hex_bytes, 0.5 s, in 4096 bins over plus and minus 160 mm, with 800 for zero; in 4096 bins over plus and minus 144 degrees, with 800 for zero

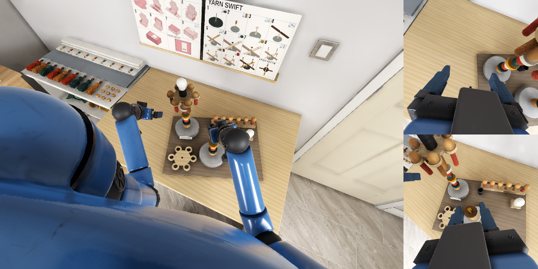R 57 599 407, -20 71 68, 96 0 29, 40. L -251 662 542, 15 77 62, 97 0 -24, 94. Base. Camera 874, 0 85 53, 100 0 0

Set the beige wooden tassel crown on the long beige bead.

7D58356CB80080080091E7369528847ED7D681B6CF800800800
